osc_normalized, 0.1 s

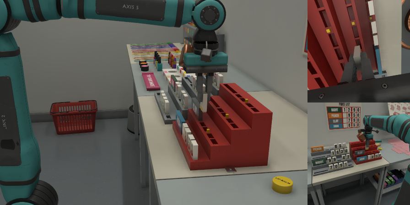R 573 106 145, 0 0 -100, -95 -30 0, 11. Camera 624 -823 432, -19 93 -31, 98 20 -1

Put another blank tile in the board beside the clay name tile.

[0.000, -0.001, -0.034, 0.000, 0.000, 0.000, 1.00]
